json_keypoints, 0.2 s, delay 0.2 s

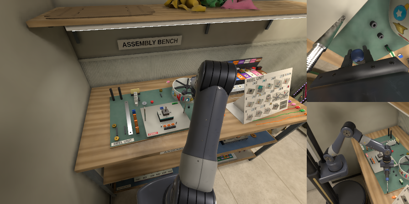R 497 -294 64, -9 -21 -97, 91 -41 0, 32. Base. Camera 21 132 688, 69 -18 -70, -25 -97 0
{"arm": {"points": [508.3, -269.0, 180.5, 473.5, -282.9, 63.6, 520.8, -304.4, 63.6]}, "base": [0.0, 0.0, 0.000]}

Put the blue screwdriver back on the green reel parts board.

{"arm": {"points": [501.8, -282.8, 146.2, 483.0, -274.7, 26.1, 520.8, -292.3, 26.2]}}
